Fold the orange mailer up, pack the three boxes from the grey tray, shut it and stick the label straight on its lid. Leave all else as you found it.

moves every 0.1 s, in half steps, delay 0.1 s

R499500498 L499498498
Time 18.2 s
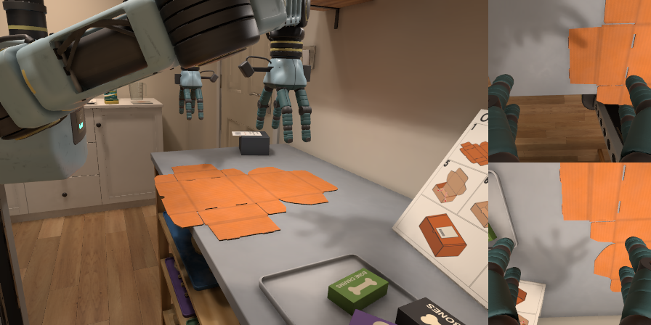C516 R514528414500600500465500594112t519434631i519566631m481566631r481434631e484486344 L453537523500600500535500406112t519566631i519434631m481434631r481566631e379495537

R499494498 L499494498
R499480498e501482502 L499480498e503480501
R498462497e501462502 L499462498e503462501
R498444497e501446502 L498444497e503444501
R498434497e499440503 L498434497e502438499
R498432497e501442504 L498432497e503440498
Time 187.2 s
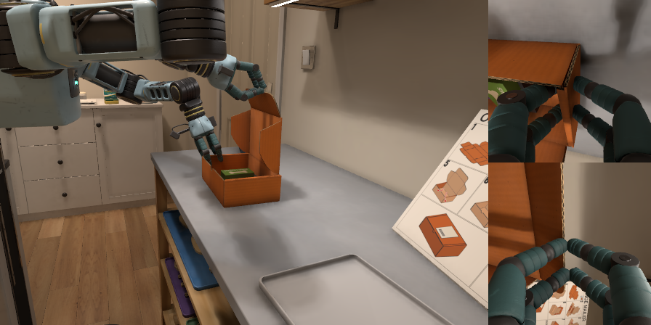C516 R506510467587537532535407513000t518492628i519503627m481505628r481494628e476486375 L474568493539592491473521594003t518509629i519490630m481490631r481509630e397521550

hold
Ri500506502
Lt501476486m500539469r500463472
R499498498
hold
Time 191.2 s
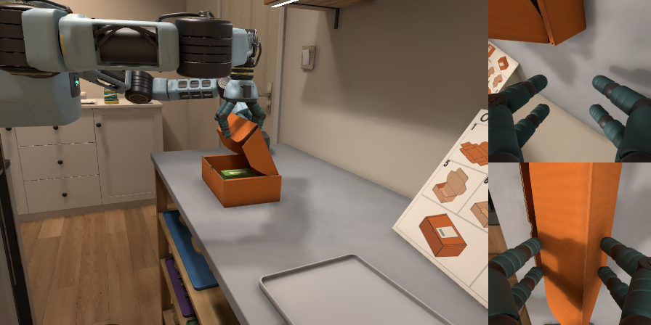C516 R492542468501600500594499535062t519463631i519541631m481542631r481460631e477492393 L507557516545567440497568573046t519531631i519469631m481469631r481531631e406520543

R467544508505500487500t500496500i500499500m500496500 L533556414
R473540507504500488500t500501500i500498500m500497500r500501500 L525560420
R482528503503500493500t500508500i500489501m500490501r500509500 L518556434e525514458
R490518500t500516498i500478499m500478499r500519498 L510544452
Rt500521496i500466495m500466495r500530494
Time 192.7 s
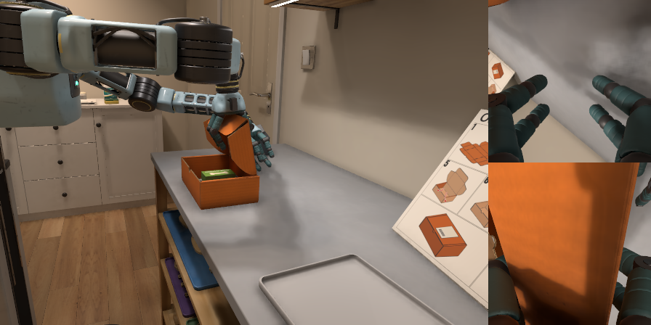C516 R488549470508600503593491534041t519473631i519530631m481531631r481473631e477495391 L513570500545567440497568573046t519531631i519469631m481469631r481531631e412524534

hold
Rt500499500 L497498499
Ri500501500m500500501r500499500
L495496503t500495500i500505500m500505500r500495500
L485482520
Rm500499499 L472464544t500495500i500505500m500505500r500495500
Rm500499499 L455442575i500504499m500505499r500495499
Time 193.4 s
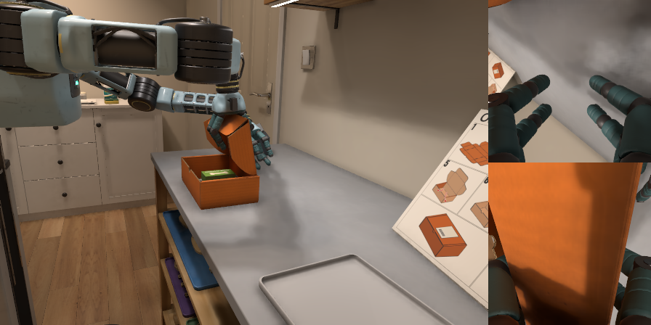C516 R488549469508600503593491534043t519472631i519531631m481532632r481472631e477495391 L512568502545567441497568573038t519527631i519473631m481472631r481528631e411524535

L441428594t500489497i500517495m500517495r500483495
L420422595506498501500t500495499i500508498m500508498r500492498
L400426577512496504500t500489497i500517495m500517495r500484495e408468586
L376442540523492506500t500505501i500493502m500493502r500507502
L357460502531488510500t500505502
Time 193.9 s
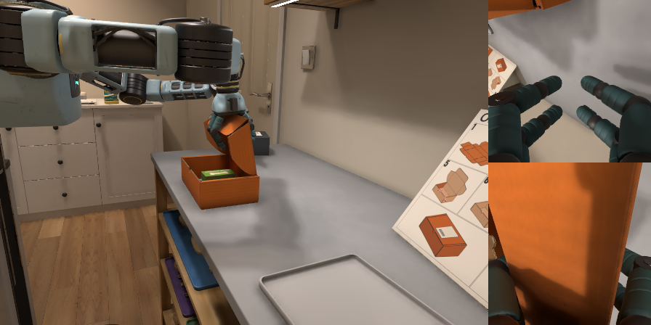C516 R488549470508600503593491534043t519472631i519531631m481531631r481472631e477495391 L495554520546571447494563578014t519517629i519487628m481487628r481513628e393520553

L345474474538486513500
L344484455541486513500t500503501i500494502
L356494430546484514500
L373506405550482516500
L396518382555480516500
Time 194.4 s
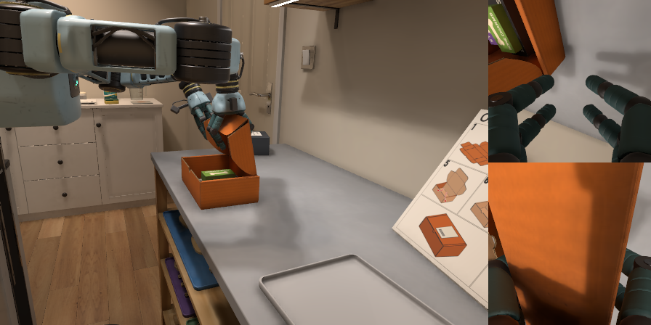C516 R488549470508600503593491534043t519472631i519531631m481532631r481472631e477495391 L466551511544587476479536591032t519524631i519476631m481476631r481524631e376513562

L421522369556478514500
L457522374553478510500
L485518391545480505500
L499512425530488501500
L500506458516494501500
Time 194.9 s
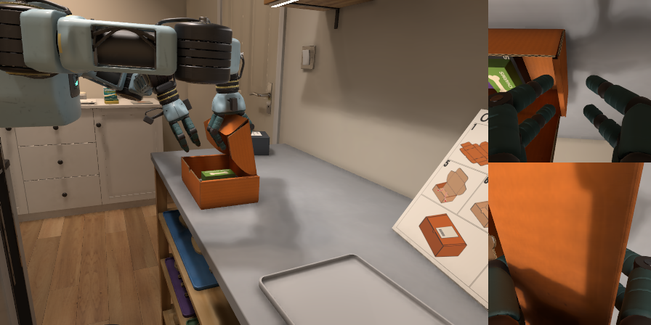C516 R488549469508600503593491534043t519472631i519531631m481532631r481472631e477495392 L457556489538592512465502594032t519524631i519476631m481476631r481524631e400520549

hold
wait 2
Rm500500501
hold
Rm500499500 L496500498
Rm500500499 L481502484497500495500
